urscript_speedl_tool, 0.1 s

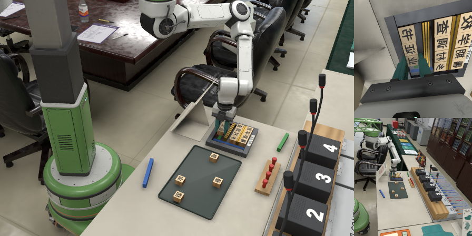R 226 1003 1242, -1 100 0, 91 1 -42, 29. Base. Camera 1042, 2 61 80, 100 -3 0

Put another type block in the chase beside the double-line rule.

speedl(in_tool([0.002, 0.001, -0.005, 0.00, 0.00, 0.04]), a=5)
rq_move(136)
set_base([0.000, 0.000, 0.00])
